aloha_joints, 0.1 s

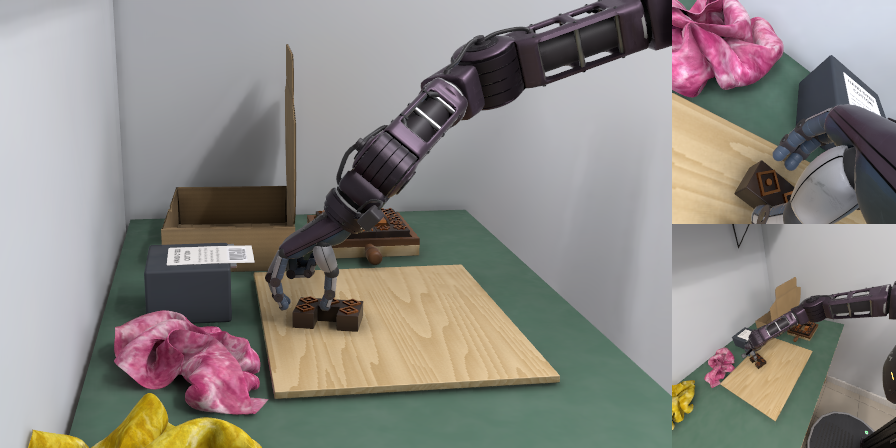R joints 72 9 -99 57 42 -61 84, 637 -26 823, 0 0 -100, 96 -28 0, 39, tips 13 14 105, 20 65 105, 5 65 105, -8 34 56, -18 33 50. Torso joints 682. Base. Camera 749 1040 1224, -14 -95 -27, -99 14 1
[1.257, 0.154, -1.730, 0.989, 0.727, -1.068, 1.465, 0.48, 0.013, 0.014, 0.105, 0.020, 0.065, 0.105, 0.005, 0.065, 0.105, -0.008, 0.034, 0.056, -0.018, 0.033, 0.050, 0.682, 0.000, 0.000, 0.000]

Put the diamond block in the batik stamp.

[1.243, 0.145, -1.731, 0.966, 0.719, -1.052, 1.464, 0.40, 0.013, 0.019, 0.105, 0.020, 0.060, 0.105, 0.005, 0.060, 0.105, -0.008, 0.034, 0.056, -0.018, 0.033, 0.050, 0.682, 0.000, 0.000, 0.000]
